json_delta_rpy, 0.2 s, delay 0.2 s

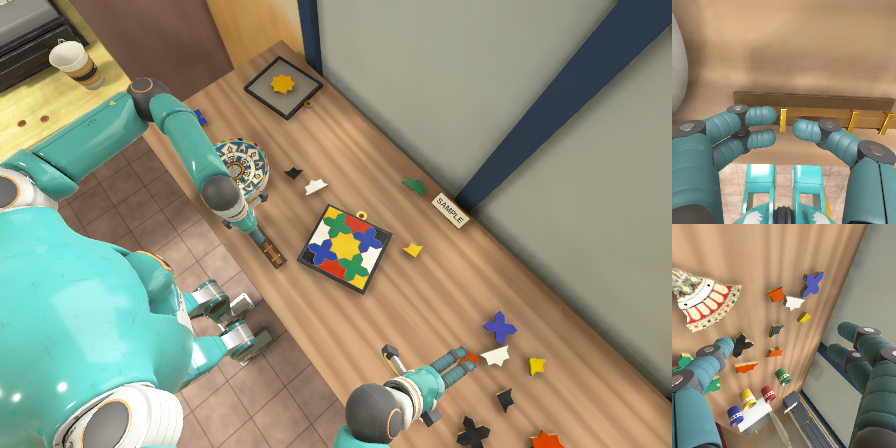R 477 -517 996, 54 -36 -76, 83 10 55, 96, tips 0 -59 145, 12 58 146, -12 51 146. L 371 21 849, 0 -1 -100, -1 -100 1, 13, tips 0 16 130, 12 -15 130, -12 -14 130. Base. Camera 389 -332 1636, 19 26 -94, 76 -65 -3

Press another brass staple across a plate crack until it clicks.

{"left": {"position": {"x": -0.8, "y": 0.0, "z": -2.7}}}
